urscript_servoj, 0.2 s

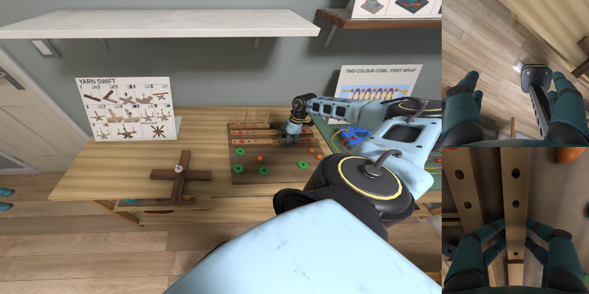R joints 83 98 -108 85 -86 65 20, 320 -606 25, 0 0 -100, -82 57 0, 25, tips 19 -20 130, 19 21 131, -19 21 131, -19 -20 130. L joints 112 63 -96 98 -78 102 -53, 467 312 283, 0 0 -100, 0 -100 0, 112, tips 19 66 131, 19 -66 131, -19 -66 131, -19 66 131. Torso joints 691. Base. Head -37 51. Camera 114 -47 586, 51 -38 -78, -60 -80 0
servoj([1.4441, 1.7148, -1.8804, 1.4839, -1.5062, 1.1382, 0.3530]) # right
rq_move(198) # right
set_thumb([0.019, -0.020, 0.130]) # right
set_index([0.019, 0.021, 0.131]) # right
set_middle([-0.019, 0.021, 0.131]) # right
set_ring([-0.019, -0.020, 0.130]) # right
servoj([1.9560, 1.0919, -1.6703, 1.7147, -1.3583, 1.7851, -0.9337]) # left
rq_move(0) # left
set_thumb([0.019, 0.066, 0.131]) # left
set_index([0.019, -0.066, 0.131]) # left
set_middle([-0.019, -0.066, 0.131]) # left
set_ring([-0.019, 0.066, 0.131]) # left
set_torso([0.691])
set_base([0.000, 0.000, 0.0000])
set_head([-0.6385, 0.8846])

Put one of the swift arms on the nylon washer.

servoj([1.4461, 1.7175, -1.8754, 1.4869, -1.5099, 1.1451, 0.3552]) # right
rq_move(231) # right
set_thumb([0.019, 0.001, 0.121]) # right
set_index([0.019, -0.013, 0.114]) # right
set_middle([-0.019, -0.013, 0.113]) # right
set_ring([-0.019, 0.013, 0.113]) # right
set_base([0.000, 0.000, -0.0001])
